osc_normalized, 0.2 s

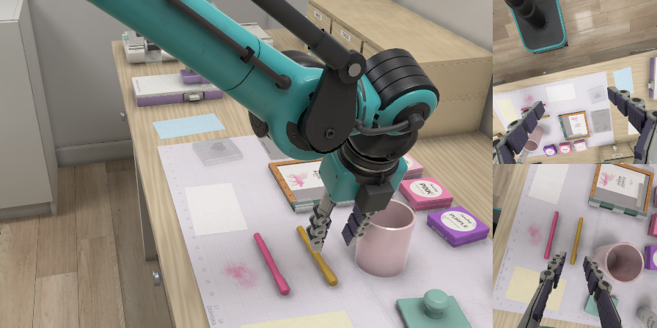R 700 -44 885, 0 35 -94, 100 1 0, 37. L 505 260 1054, 0 0 -100, 0 100 0, 116. Camera 423 -580 1340, 24 83 -51, 96 -27 1

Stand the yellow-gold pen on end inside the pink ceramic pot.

[-0.003, -0.003, -0.041, 0.000, 0.000, 0.000, 0.37, 0.000, 0.000, 0.000, 0.000, 0.000, 0.000, -1.00]
